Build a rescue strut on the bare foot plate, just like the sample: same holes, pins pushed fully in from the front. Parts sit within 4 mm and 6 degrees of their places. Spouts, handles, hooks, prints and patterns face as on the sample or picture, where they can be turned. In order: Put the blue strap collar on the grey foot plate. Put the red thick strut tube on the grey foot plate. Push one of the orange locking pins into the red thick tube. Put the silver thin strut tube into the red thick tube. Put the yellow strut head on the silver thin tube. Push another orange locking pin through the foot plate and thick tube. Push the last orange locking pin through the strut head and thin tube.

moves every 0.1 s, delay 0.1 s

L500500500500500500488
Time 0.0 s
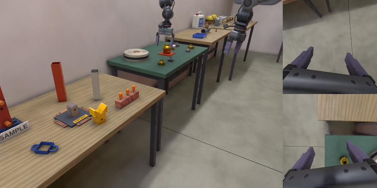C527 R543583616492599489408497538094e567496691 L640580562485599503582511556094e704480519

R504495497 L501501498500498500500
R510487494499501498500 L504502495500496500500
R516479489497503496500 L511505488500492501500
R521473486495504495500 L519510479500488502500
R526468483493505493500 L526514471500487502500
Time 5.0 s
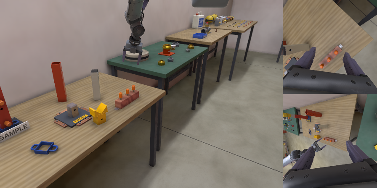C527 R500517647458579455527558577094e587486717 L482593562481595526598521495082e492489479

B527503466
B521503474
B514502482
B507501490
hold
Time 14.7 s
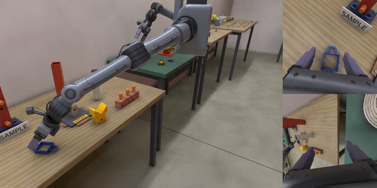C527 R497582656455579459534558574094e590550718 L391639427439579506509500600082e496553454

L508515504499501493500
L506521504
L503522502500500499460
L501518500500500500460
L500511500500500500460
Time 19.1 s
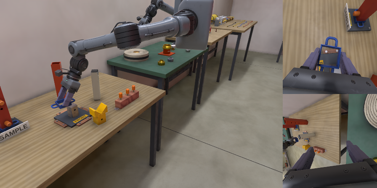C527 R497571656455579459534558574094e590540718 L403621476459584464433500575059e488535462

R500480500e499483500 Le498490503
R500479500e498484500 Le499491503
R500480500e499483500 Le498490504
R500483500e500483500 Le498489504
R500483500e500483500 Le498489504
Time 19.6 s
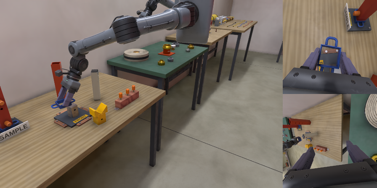C527 R497560657454579459534558574094e589531718 L403621476459584464433500575059e487529464

R500483499e500482500 Le498489504
R499481500e500481500 Le498490505
R499480500e500480500 Le498489505
R500480500e500480500 Le497488506
R500482500e501481500 Le497489506
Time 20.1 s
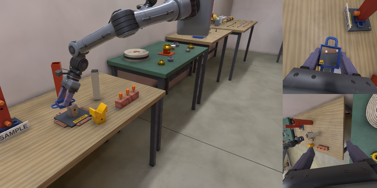C527 R497550656455579459534558574094e589520718 L403621476459584464433500575059e485523467

R500482500e500482500 Le498491506
R500482500e500481500 Le498490506
R500483500e501481500 Le498490507
R500485500e502481500 Le498490507
R500487500e502483500 Le498491507
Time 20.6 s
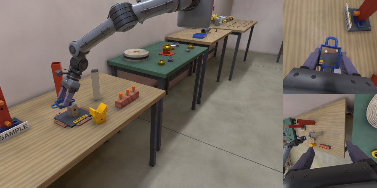C527 R497540656455579459534558574094e589510718 L403621476459584464433500575059e484518471

R500489500e501487500 L500499500e499493505
R499490500e500490500 Le499495503
R500492500e500493500 L500498500e500496502
R500495500e500495500 Le500497502
R500497499
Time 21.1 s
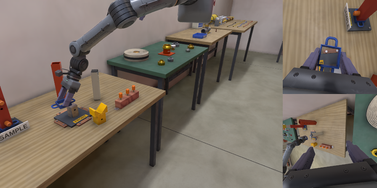C527 R497536657455579459534558574094e590504718 L403621476459584464433500575059e483515474

hold
hold
hold
R499500500
hold
L501498503500499500500
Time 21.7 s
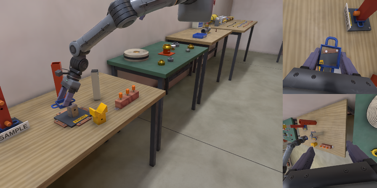C527 R497535656455579459534558574094e589504718 L403621476459584464433500575059e483515474

L502497508500496500500
L504496519500492499500
L508496532499489499500
L508500536499488500500
L507507528500488500500
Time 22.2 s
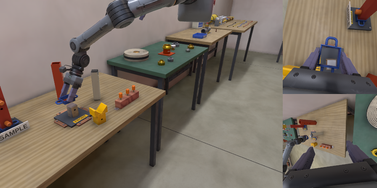C527 R497535656455579459534558574094e589504718 L406620488466584458423500563059e480518482

L504513516500491500500
L502517506
L500513501
L500506499
hold
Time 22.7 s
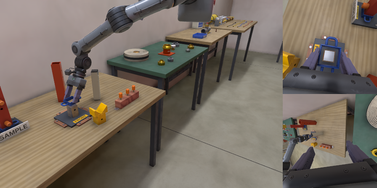C527 R497535656455579459534558574094e589504718 L407627492469584455418501557059e478523491

hold
hold
L500505501
L499511501500500501500
L500514501
L500516500
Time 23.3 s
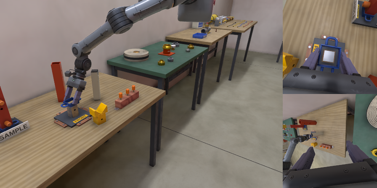C527 R497535656455579459534558574094e589504718 L407630492469584455418500557059e479526493

L500520499
L500525501
L500526501
L500524500
L500517500
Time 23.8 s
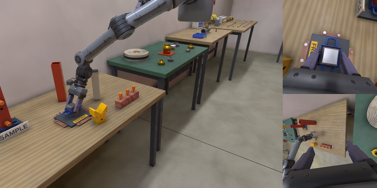C527 R497535656455579459534558574094e589504718 L407643493469584455418500557059e481536503

L500510500
L500504500
hold
hold
L499500499500500500515
